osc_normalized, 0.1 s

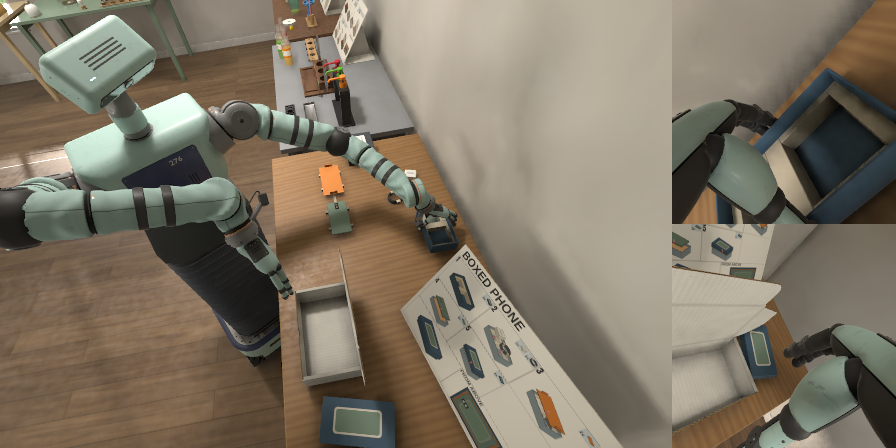R 491 70 1095, 0 0 -100, 100 0 0, 81, tips 13 -10 103, 18 89 104, 3 90 105. L 520 617 811, 0 0 -100, -50 -86 0, 81, tips 13 19 99, 18 -97 100, 3 -98 101. Base. Camera 857 17 1692, -52 32 -79, 61 78 -9

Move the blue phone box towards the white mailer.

[0.000, 0.000, 0.000, 0.000, 0.000, 0.000, -1.00, 0.000, 0.000, 0.000, 0.000, 0.000, 0.000, 0.000, 0.000, 0.000, -0.009, -0.004, 0.010, 0.000, 0.000, 0.000, -1.00, 0.000, 0.000, 0.000, 0.000, 0.000, 0.000, 0.000, 0.000, 0.000, 0.000, 0.000, 0.000]
